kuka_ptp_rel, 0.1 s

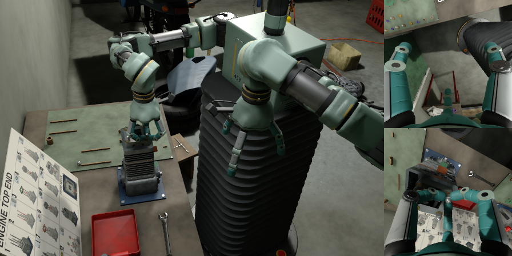R joints 86 15 -74 101 -141 134 151, 454 -15 229, -1 0 -100, 42 91 -1, 9, tips 0 -12 133, 12 7 133, -10 6 132. L joints 126 62 -91 122 -109 136 -76, 339 302 386, 0 0 -100, 0 -100 0, 142, tips 0 82 147, 71 -41 147, -71 -41 147. Torso joints 376. Base. Camera 790 778 971, -41 -66 -63, -86 51 3

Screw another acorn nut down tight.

R: PTP_REL {A1 0.87, A2 0.25, A3 -0.92, A4 0.04, A5 1.83, A6 -1.71, A7 -6.29}
R: GRIP(13.2)
R: SET_thumb({thumb_x 0.0, thumb_y -1.8, thumb_z -0.2})
R: SET_index({index_x 1.3, index_y 0.7, index_z -0.2})
R: SET_middle({middle_x -1.4, middle_y 1.1, middle_z -0.2})
L: PTP_REL {A1 0.00, A2 0.03, A3 -0.02, A4 -0.02, A5 -0.02, A6 0.00, A7 -0.05}
